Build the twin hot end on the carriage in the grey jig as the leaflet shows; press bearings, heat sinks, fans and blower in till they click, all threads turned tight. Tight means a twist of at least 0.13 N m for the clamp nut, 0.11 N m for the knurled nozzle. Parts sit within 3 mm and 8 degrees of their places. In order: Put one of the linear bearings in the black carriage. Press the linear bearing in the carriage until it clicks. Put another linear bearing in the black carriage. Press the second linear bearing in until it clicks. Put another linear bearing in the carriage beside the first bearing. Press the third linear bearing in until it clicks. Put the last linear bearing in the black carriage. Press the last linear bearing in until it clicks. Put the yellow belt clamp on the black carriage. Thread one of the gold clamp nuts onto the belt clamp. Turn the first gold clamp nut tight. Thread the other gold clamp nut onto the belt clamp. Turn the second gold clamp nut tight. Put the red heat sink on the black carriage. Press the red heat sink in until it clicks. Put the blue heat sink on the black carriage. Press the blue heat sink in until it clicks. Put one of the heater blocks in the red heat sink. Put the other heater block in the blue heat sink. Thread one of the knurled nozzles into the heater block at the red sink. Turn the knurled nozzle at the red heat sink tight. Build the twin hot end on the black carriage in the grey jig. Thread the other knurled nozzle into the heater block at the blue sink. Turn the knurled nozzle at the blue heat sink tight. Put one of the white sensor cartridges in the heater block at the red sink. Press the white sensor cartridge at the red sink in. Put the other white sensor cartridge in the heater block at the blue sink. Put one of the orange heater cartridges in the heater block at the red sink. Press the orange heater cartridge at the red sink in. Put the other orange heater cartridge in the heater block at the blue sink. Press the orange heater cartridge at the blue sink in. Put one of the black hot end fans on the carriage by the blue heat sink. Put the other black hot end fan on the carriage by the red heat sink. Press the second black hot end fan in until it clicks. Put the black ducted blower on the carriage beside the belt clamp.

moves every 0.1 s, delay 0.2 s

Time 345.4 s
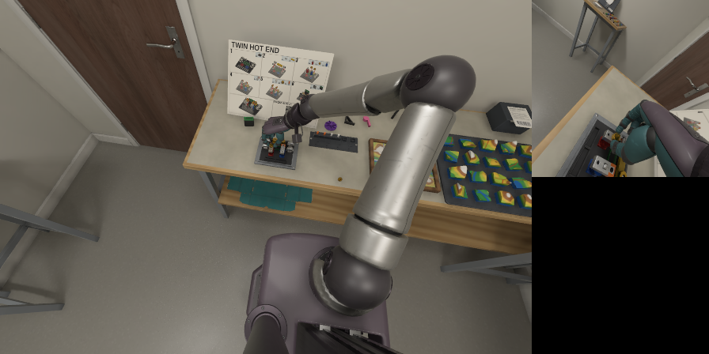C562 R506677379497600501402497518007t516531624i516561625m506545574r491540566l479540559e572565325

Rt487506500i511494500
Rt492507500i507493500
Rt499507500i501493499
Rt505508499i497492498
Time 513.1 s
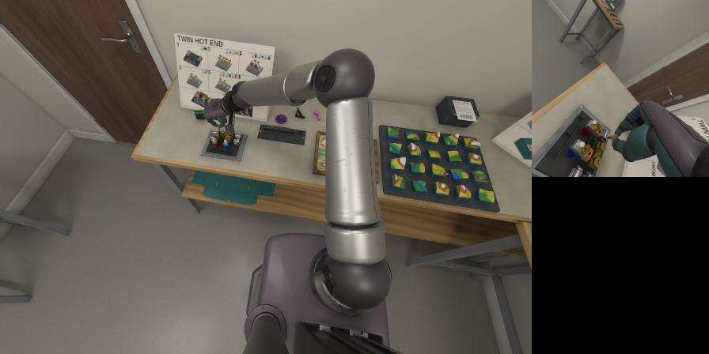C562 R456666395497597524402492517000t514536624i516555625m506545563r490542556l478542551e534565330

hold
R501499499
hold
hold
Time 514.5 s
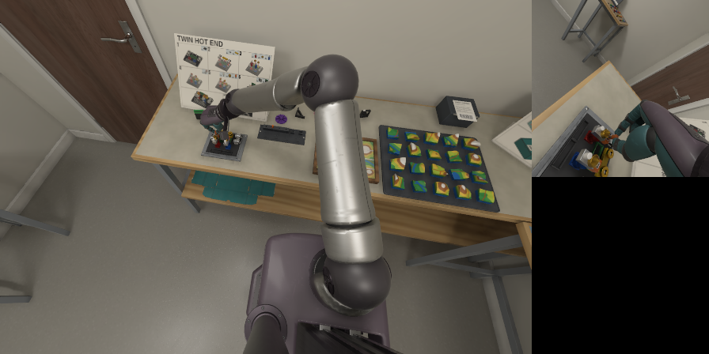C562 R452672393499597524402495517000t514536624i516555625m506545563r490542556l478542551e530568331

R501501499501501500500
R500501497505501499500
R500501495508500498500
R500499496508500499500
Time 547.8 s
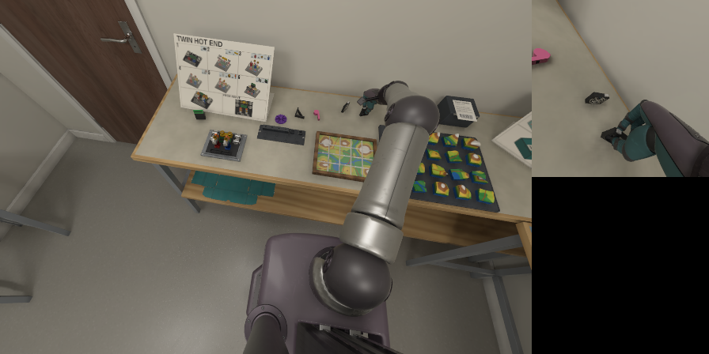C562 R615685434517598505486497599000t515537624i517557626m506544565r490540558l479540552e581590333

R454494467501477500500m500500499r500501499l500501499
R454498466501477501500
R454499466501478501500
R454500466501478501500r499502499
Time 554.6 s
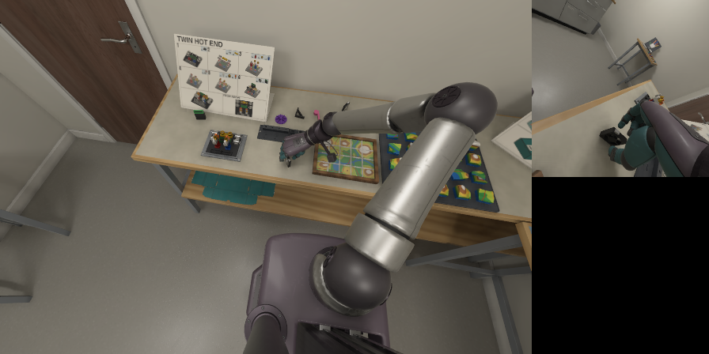C562 R524687370487598517404492473026t515519624i515576625m507543574r490540566l479539560e588573322

R499493499502520500500
R498496499503521500500
R499497498503522500500
R499497498503522499500
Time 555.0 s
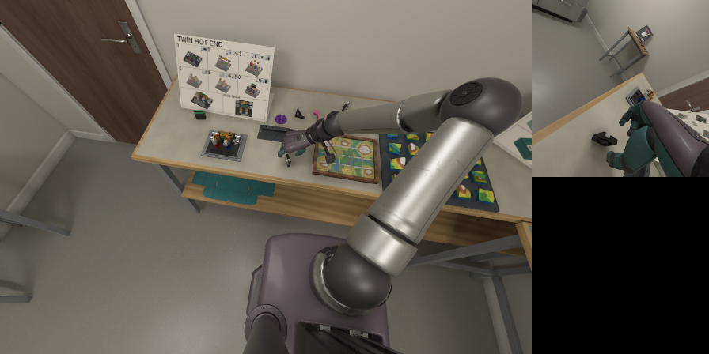C562 R524681370490597521401492489033t515514624i515580625m507543574r490540566l479539560e590567317

R499497498502522499500
R499497499502522499500
R499498499503522499500
R499498498503522498500
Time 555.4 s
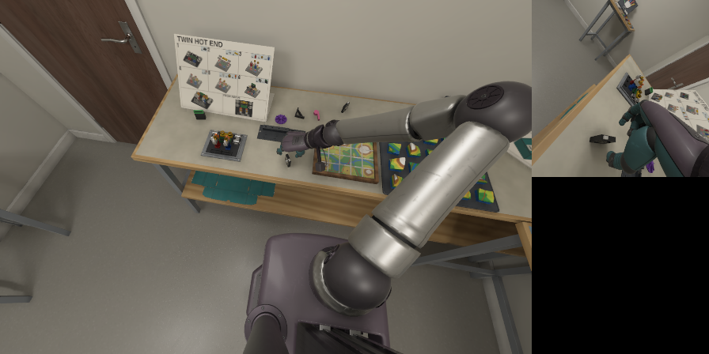C562 R524680370498597526402493516033t515514624i515580625m507543574r490540566l479539560e593566313

R499497498502522498500
R498497498502522498500e507510501
R498497499502522498500
R499498499502522498500
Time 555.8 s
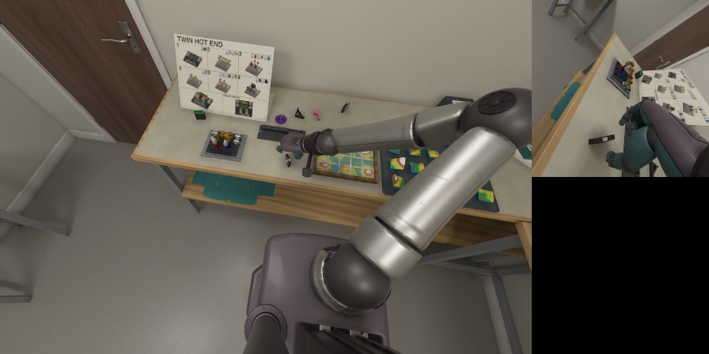C562 R524679370507596528410494543033t515514624i515580625m507543574r490540566l479539560e597567311

R499497500502522498500
R498497499502523498500e494509513
R498497499502523497500
R498497499501522497500e486506517
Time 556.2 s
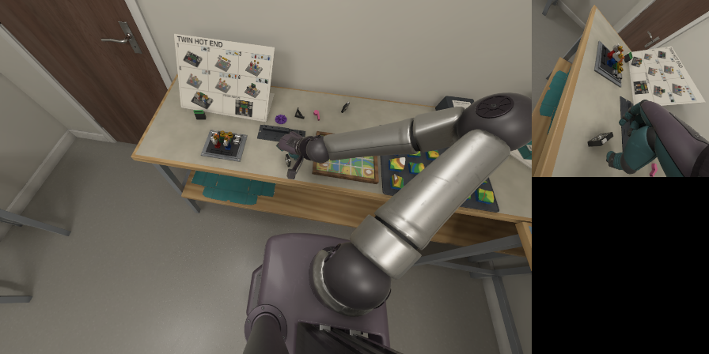C562 R524679370517595526425495566033t515514624i515580625m507543574r490540566l479539560e598571313

R499497500501522497500
R499498500501522497500
R499499500501522497500
R499502500501520497500
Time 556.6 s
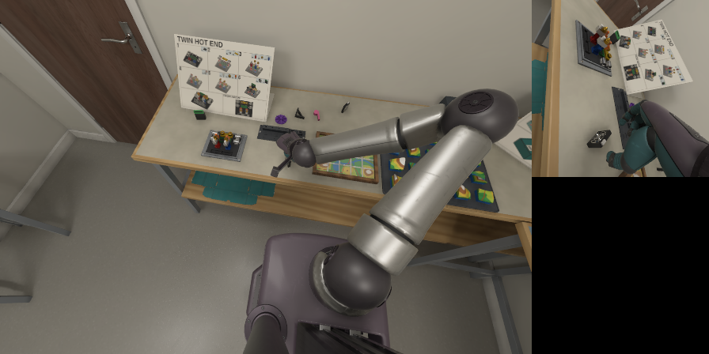C562 R524678370526594522446496584033t515514624i515580625m507543574r490540566l479539560e594574318

R499506499500516498500e483512517
R499507499500511498500
hold
hold
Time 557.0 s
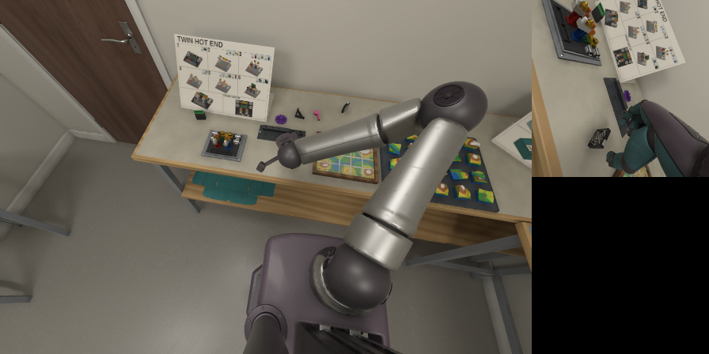C562 R524679370534593515468497595033t515514624i515580625m507543574r490540566l479539560e586576325

hold
hold
hold
R501505499
R501510499500499501500
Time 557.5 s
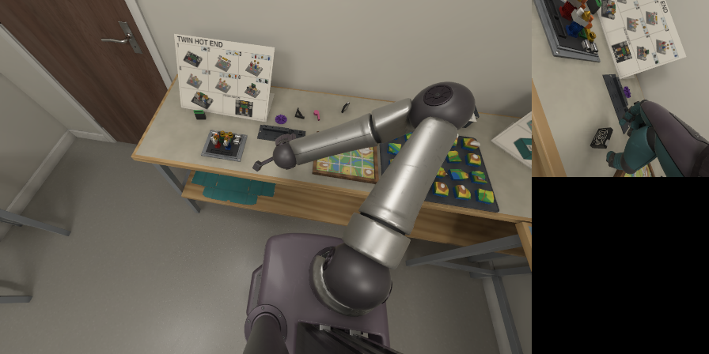C562 R523680370536593513473497596033t515514624i515580625m507543574r490540566l479539560e584577327

R501515499
R501515500
R501514500
R501510500
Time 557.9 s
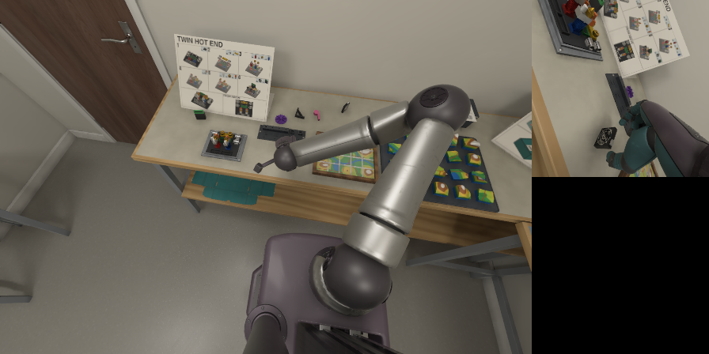C562 R524684370535593513472497596033t515514624i515580625m507543574r490540566l479539560e585580328

R501506499
hold
hold
hold
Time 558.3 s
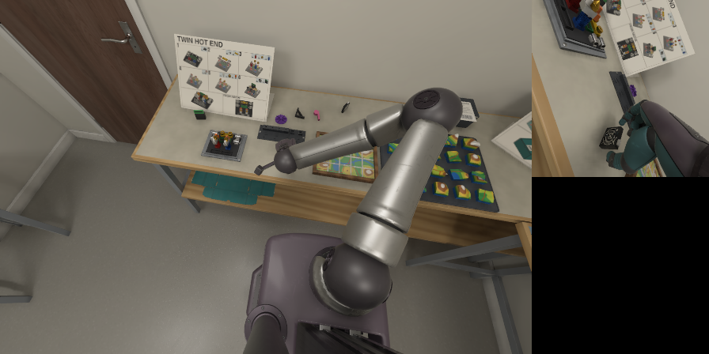C562 R524687370535593513472497596033t515514624i515580625m507543574r490540566l479539560e584583329

hold
hold
R501499499
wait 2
Rt500507500i500495500
hold
Ri500495500
Rt500504500i500495500
R501500499t500504500
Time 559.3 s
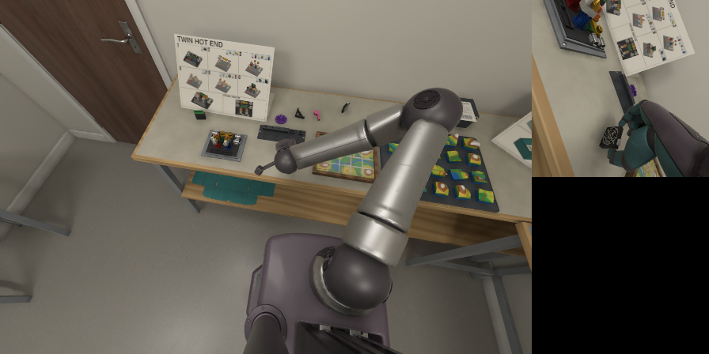C562 R524687370535593513472497596025t515519624i515575625m507543574r490540566l479539560e584583329

Ri500496500
Rt501506499i501494499m500500499l500500499
Rt501513497i502487497m500500497r500500497l500500498
Rt502519495i503481495l501500497
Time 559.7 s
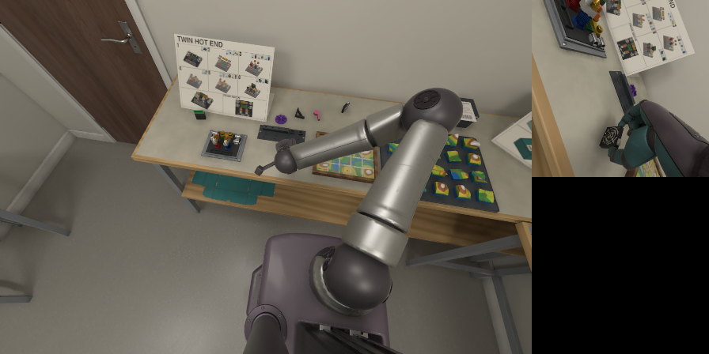C562 R524687370535593513472497596022t515521625i515573625m507543574r490540566l479539560e584583329

Rm500500497r500500497
Rt501520495i502480495m500500497r500500497l501501497
Rm500500497
Rm500500497r500500497l500500498
Rt502519495m500500497r500500497l500500498
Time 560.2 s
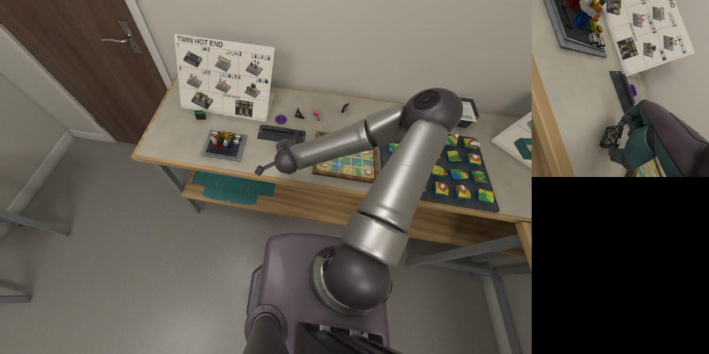C562 R524687370535593513472497596020t515523624i516572625m507543570r490540562l479540556e584583329

hold
Rm500500497r500501497l500501498
R498493499500498500500e501499498
R494483499500494500500
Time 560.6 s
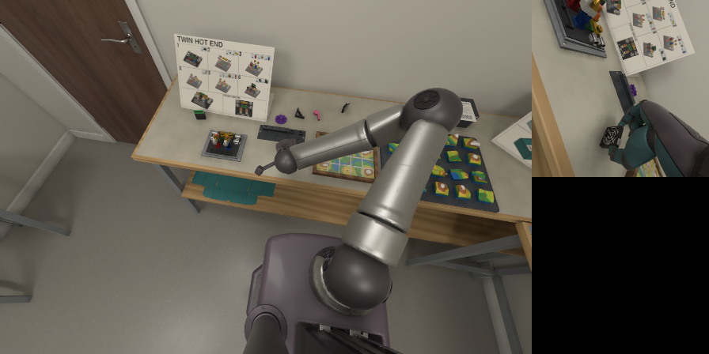C562 R524687370535593513472497596020t515523624i515572625m507543566r490540559l479540553e584583329

R484476500501488500500m500501498r500501499l500501499
R471476501501483500500
R460480502500479500500e488487500
R454485503500478500500m500501499r500501499l500501499e485493504
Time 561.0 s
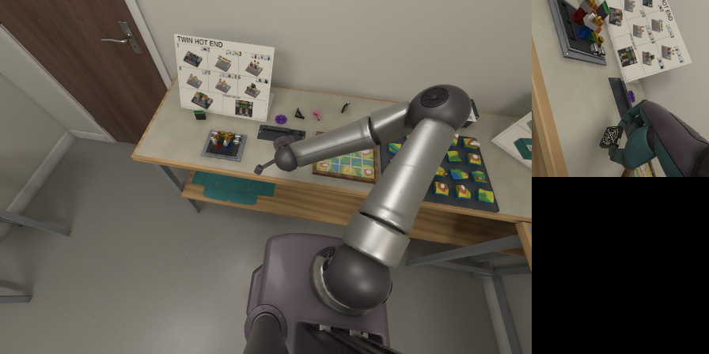C562 R520682371533593517463496593020t515523624i515572625m507544564r490541557l478541552e585580328

R452489503500477500500e484498507
R451491503500477501500
R452492503500477501500
R452492503500478501500e479498508
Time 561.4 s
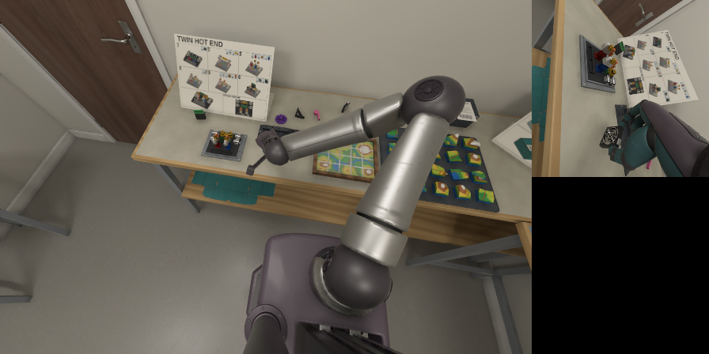C562 R504677372528593525439497579021t515523624i515572625m507545562r490542556l478542551e579576329

R452492503500478500500e478498508
R452492503500477500500e477498507
R452492504500477501500
R452494504500477501500
